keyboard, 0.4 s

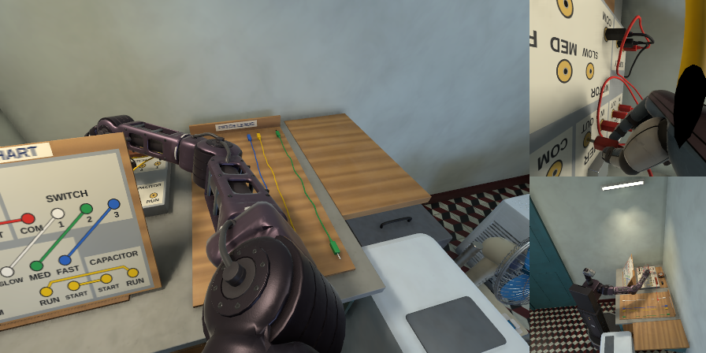R -484 413 504, -48 68 56, -78 -4 -62, 1, tips 13 29 104, 13 49 105, 6 38 53, -9 36 47, -18 35 43. Base. Head -80 42. Camera 484, 0 67 74, 100 0 0

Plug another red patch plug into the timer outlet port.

> f3 x1 thumb 1 4 -2 index 1 -3 -2
